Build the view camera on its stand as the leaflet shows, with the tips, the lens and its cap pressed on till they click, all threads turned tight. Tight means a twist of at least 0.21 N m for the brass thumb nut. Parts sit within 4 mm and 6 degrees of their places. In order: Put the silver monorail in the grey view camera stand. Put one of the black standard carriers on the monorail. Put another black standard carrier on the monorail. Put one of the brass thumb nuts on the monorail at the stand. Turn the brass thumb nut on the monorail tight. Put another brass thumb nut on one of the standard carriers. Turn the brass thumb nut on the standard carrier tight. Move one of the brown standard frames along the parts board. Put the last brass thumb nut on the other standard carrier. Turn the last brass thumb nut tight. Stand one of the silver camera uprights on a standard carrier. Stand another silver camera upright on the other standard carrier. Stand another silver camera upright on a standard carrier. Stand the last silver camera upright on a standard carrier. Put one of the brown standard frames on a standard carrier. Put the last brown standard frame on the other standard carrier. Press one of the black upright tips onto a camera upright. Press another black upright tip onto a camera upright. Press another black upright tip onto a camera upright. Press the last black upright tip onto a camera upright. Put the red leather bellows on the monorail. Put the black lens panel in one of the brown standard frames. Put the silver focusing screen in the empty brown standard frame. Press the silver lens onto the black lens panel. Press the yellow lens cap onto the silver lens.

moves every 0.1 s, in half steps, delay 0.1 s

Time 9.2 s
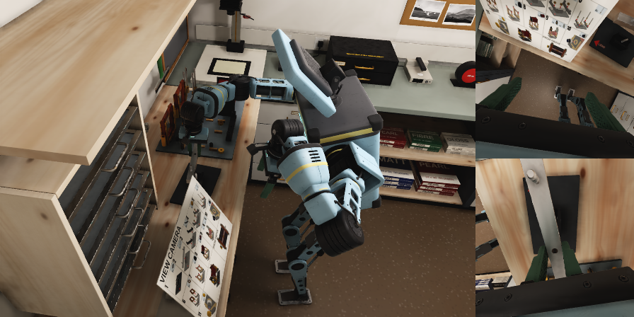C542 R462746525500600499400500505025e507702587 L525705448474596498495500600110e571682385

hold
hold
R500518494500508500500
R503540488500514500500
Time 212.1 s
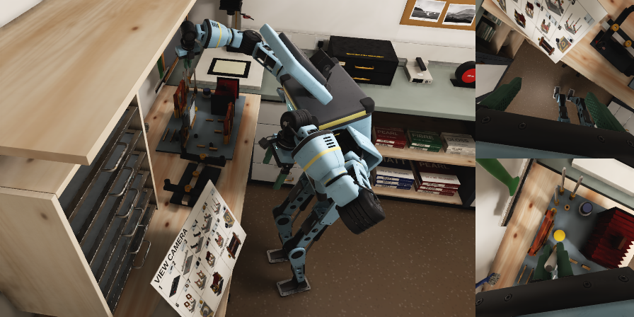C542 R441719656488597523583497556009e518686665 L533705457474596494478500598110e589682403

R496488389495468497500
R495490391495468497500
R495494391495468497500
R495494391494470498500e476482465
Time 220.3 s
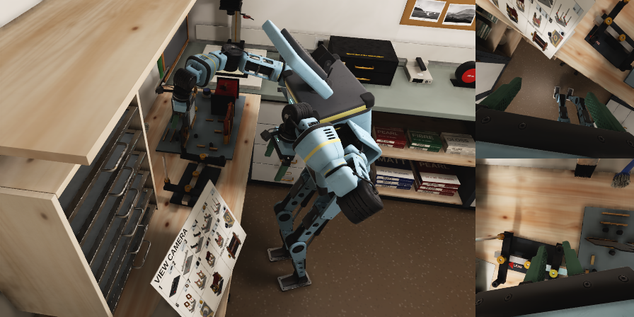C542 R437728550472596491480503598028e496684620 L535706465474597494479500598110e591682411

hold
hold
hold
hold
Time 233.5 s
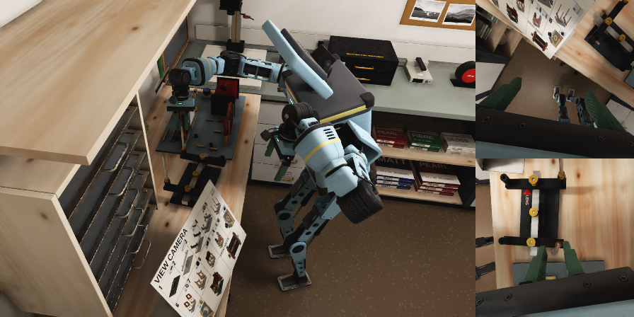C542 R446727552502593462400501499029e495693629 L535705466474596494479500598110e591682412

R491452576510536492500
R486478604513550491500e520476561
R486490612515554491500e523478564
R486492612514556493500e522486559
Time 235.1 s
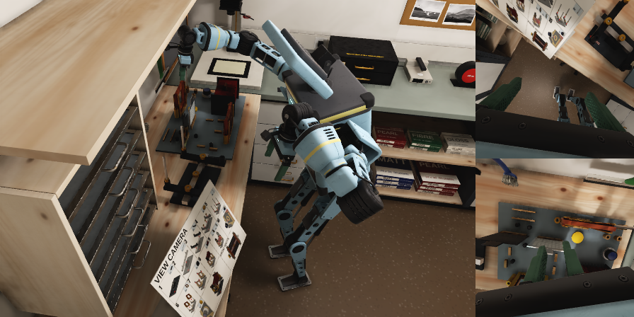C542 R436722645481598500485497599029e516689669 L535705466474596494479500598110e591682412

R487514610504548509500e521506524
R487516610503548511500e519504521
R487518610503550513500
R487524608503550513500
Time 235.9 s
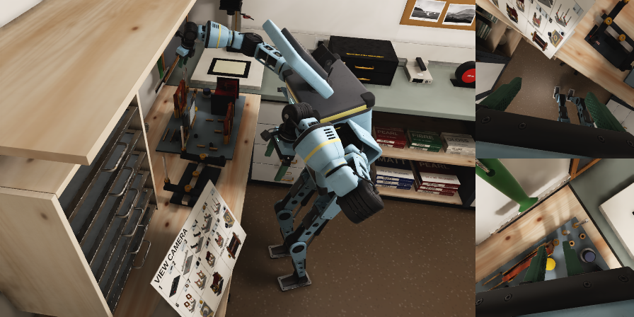C542 R430733692471594520555499584029e522695676 L535705466474596494479500598110e591682412

R495544544500516506500
R497534522501508504500
R500516508
R500502500
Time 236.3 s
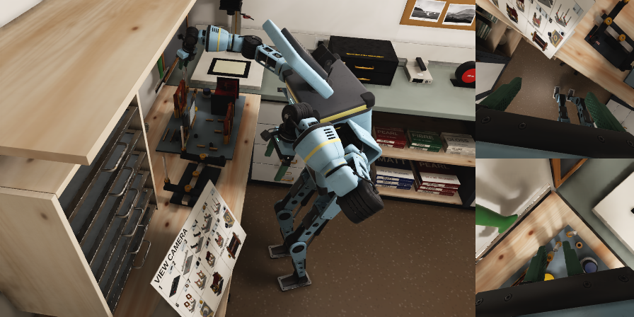C542 R430740698470593522562501578029e522698677 L535705466474596494479500598110e591682412

hold
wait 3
R498500500
hold
hold
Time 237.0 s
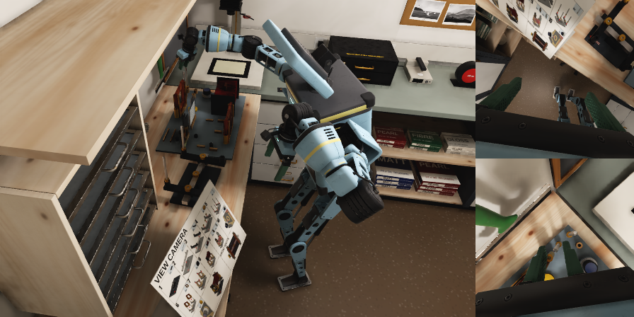C542 R429740698470593522562501579029e522698677 L535705466474596494479500598110e591682412

hold
R500526500e501502502
R500552500
R500566500
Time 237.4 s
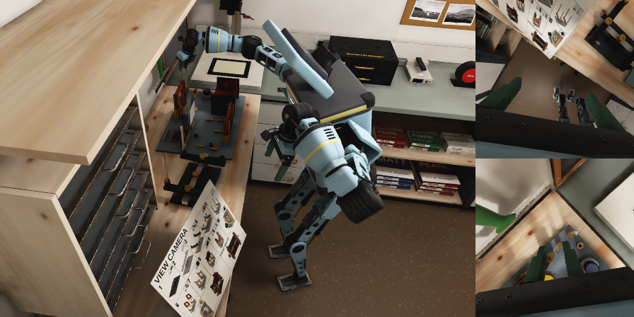C542 R429746698470593523562501579029e522699677 L535705466474596494479500598110e591682412

R500568500
R500564500
R500556500
R500544500
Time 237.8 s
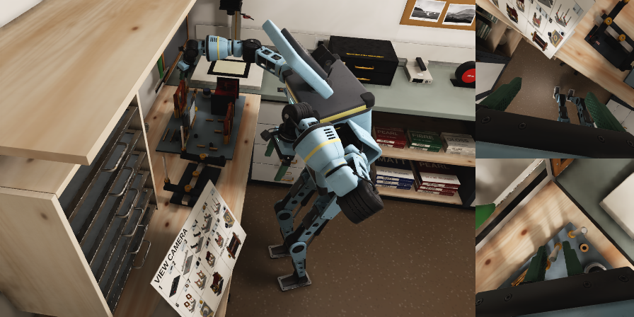C542 R429758698470593523562501579029e522703677 L535705466474596494479500598110e591682412

R500532500
R500518500
hold
hold
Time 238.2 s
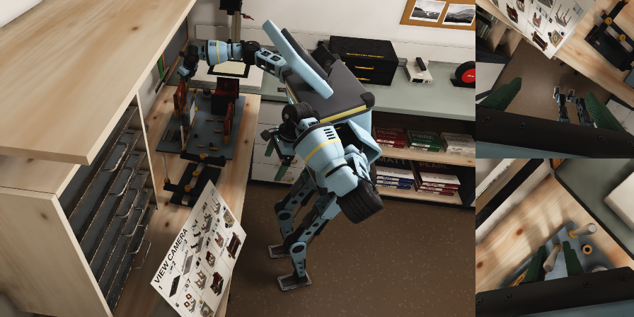C542 R429764698470593523562501579029e522705677 L535705466474596494479500598110e591682412

hold
hold
R500500500500500500493
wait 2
R500500500500500500493
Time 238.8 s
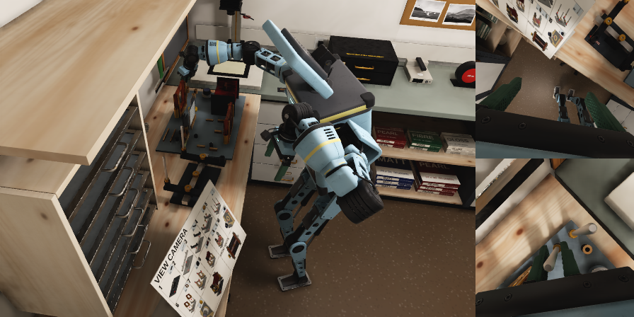C542 R429764698470593523562501579022e522705677 L535705466474596494479500598110e591682412

hold
R500500500500500500495
hold
R500500500500500500497
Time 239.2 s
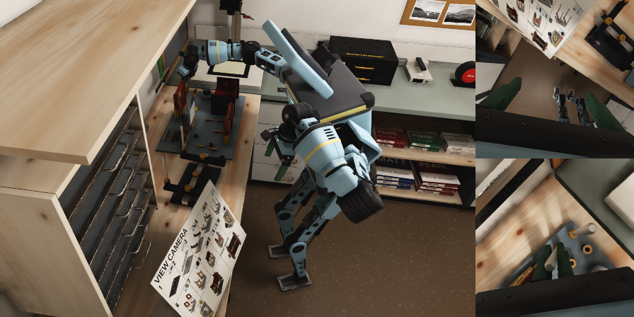C542 R429764698470593523562501579010e522705677 L535705466474596494479500598110e591682412

hold
hold
R500498500500500500497
R500482500
R500460500
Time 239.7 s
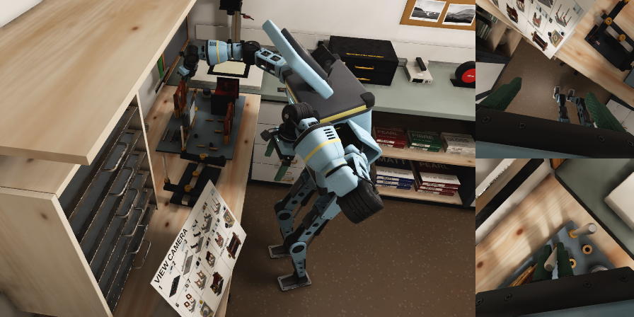C542 R429762698470593523562501579010e522705677 L535705466474596494479500598110e591682412

R500440500
R502426500e498470501
R500410500e497464497
R500398500e494464492
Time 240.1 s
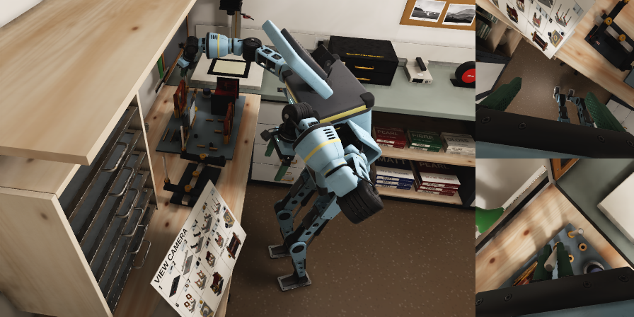C542 R429747698470593522562501579010e522699677 L535705466474597494479500598110e590682412

R500390500e491460487
R500392498
R502398492500498498500
R503406478501492496500
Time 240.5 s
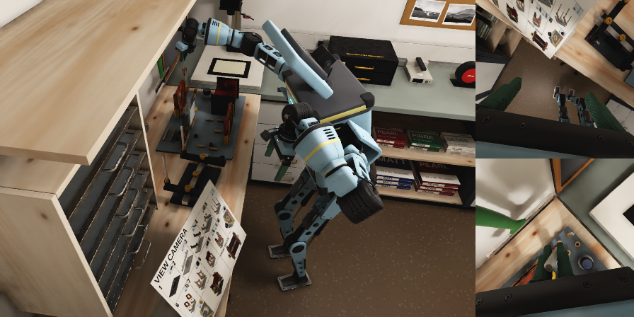C542 R430723697470593522561501579010e520691674 L535705466474596494479500598110e591682412

R514440446502482492500
R522472413500472490500
R525488399499466487500e514492510
R525494399499464487500
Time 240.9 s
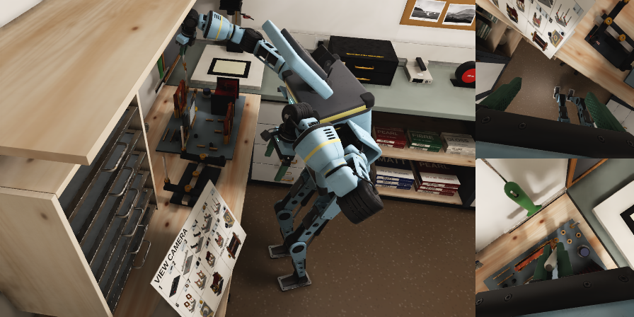C542 R434714681473595517545497589010e521687674 L535705466474596494479500598110e591682412

R523496399499464489500
R523500401499464489500
R523500399499464489500
R526500395498464491500e492494492
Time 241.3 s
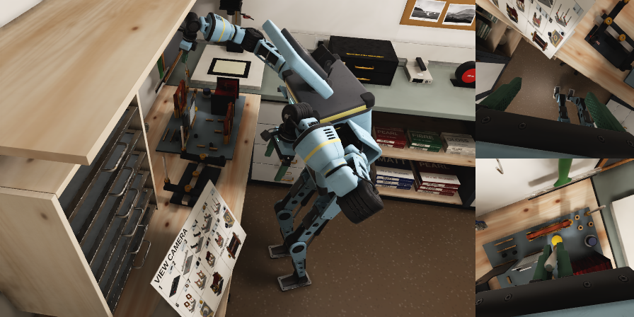C542 R439713660476597510519495598010e521687674 L535705466474596494479500598110e591682412

R527498391498464491500e491488487
R527496391498466493500
R525496391496466493500
R527500391496466493500
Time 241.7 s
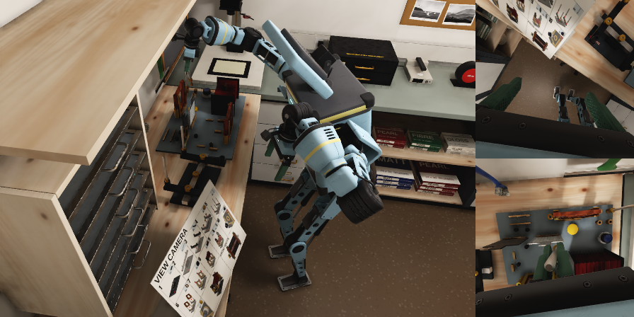C542 R444712636480598502492496600010e518685670 L535705466474596494479500598110e591682412

R527500393497468495500e478486472
R527498393497470495500
R527496391495470495500
R525500391495468497500
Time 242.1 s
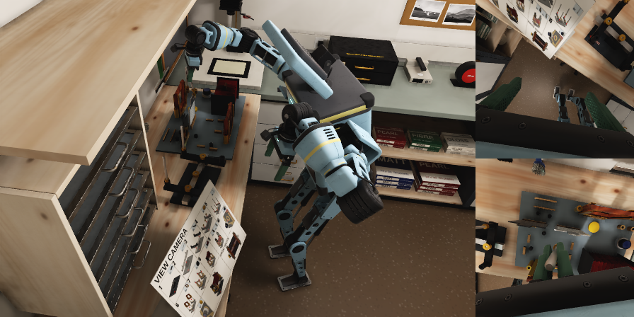C542 R450712612484599496468499595010e513683663 L535705466474596494479500598110e591682412

R525500393496468499500
R526500395497470497500e474488454
R527498393495470497500e474484448
R525498391494470499500e473490444
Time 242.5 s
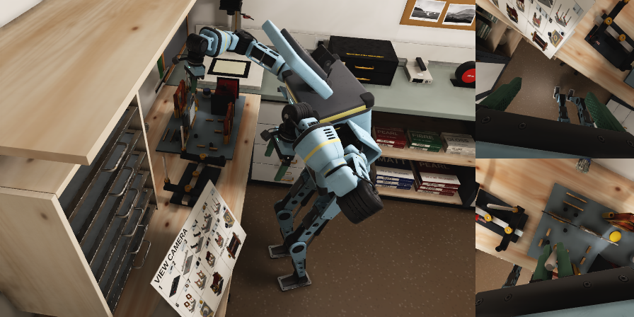C542 R455712591487599490449502586010e508681656 L535705466474596494479500598110e591682412

R525498391494470500500e473494442
R527500393496468501500e476496440
R526502395496468499500e477494435
R525498393494468500500
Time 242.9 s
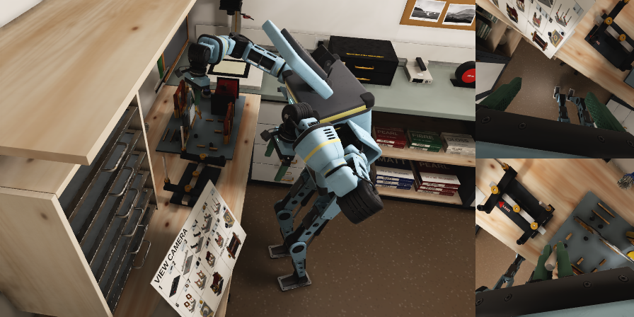C542 R461712564490598483428505569010e501679639 L535705466474596494479500598110e591682412

R527500391493468502500
R527500393493468502500
R527500393491466502500e488500425
R527500393491466504500e492500424
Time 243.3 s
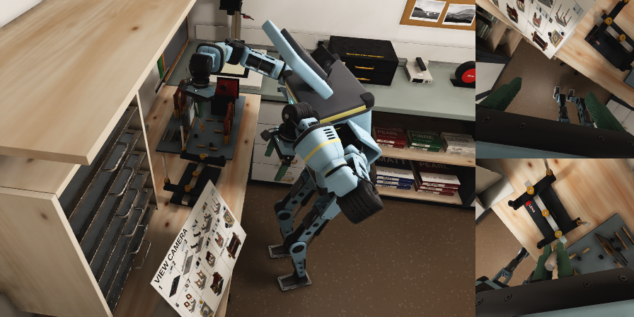C542 R467712540494597476413507549010e497679622 L535705466474596494479500598110e591682412

R526500395491466504500e495504422
R526502397491466504500e498506419
R526504397492464506500e503508420
R524500395490464508500e508506418
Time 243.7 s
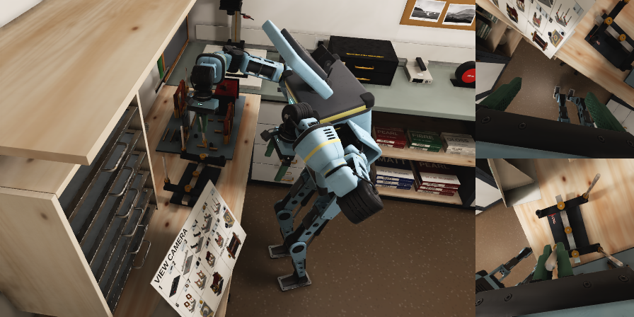C542 R473712517498595469403506523010e497680604 L535705466474596494479500598110e591682412

R526504395490466508500
R526508395490470506500
R521526415492478506500
R516550438495484505500
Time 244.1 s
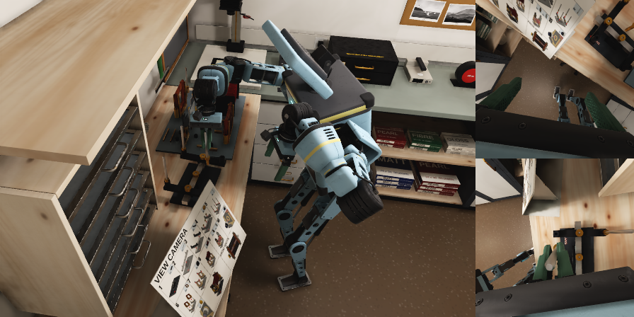C542 R478715495501593463400502501010e500684587 L535705466474596494479500598110e591682412

R506572467e498536483
R500580490e492536508
R500574502
R500556502
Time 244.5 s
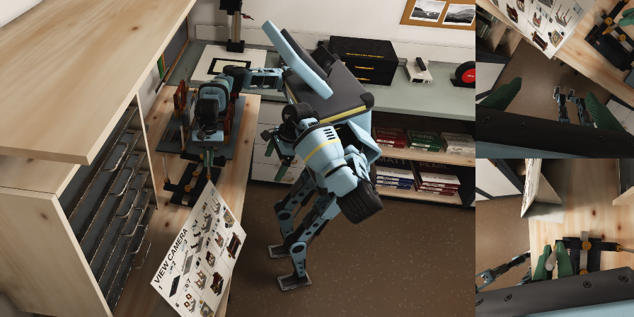C542 R479731491502592462400501498010e499692585 L535705466474596494479500598110e591682412

R500532502
hold
hold
hold
hold
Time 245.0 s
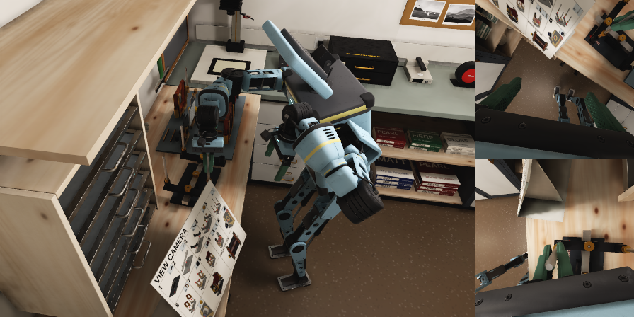C542 R479735491502592462400501498010e498694586 L535705466474596494479500598110e591682412

hold
R500512498
R500524498
R502528499
R500524500
